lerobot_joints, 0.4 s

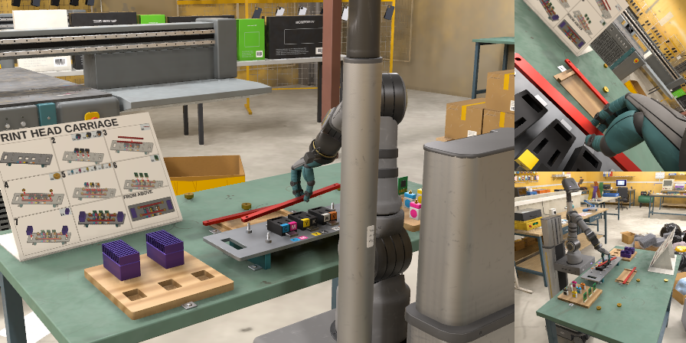R joints 1 -1 -29 116 31 35 -51, 449 -153 924, 2 0 -100, 100 0 2, 11, tips 14 26 104, 20 50 106, 5 49 105. Torso joints 427. Base. Camera -715 790 1390, 79 -55 -26, -57 -82 -1
{"j1.pos": 1.4, "j2.pos": -1.2, "j3.pos": -28.9, "j4.pos": 116.1, "j5.pos": 31.2, "j6.pos": 35.1, "j7.pos": -51.4, "grip.pos": 13, "thumb_x.pos": 13.8, "thumb_y.pos": 26.1, "thumb_z.pos": 104.1, "index_x.pos": 19.8, "index_y.pos": 49.6, "index_z.pos": 105.6, "middle_x.pos": 5.0, "middle_y.pos": 48.9, "middle_z.pos": 104.9, "t1.pos": 427.4, "forward.pos": 0.0, "left.pos": 0.0, "turn_left.pos": 0.0}

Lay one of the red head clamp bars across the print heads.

{"j1.pos": 1.4, "j2.pos": 0.1, "j3.pos": -28.9, "j4.pos": 116.3, "j5.pos": 33.5, "j6.pos": 34.3, "j7.pos": -53.8, "grip.pos": 0, "thumb_x.pos": 16.0, "thumb_y.pos": 46.2, "thumb_z.pos": 97.0, "index_x.pos": 18.0, "index_y.pos": 39.2, "index_z.pos": 101.7, "middle_x.pos": 5.1, "middle_y.pos": 39.1, "middle_z.pos": 100.7, "t1.pos": 427.4, "forward.pos": 0.0, "left.pos": 0.0, "turn_left.pos": 0.0}
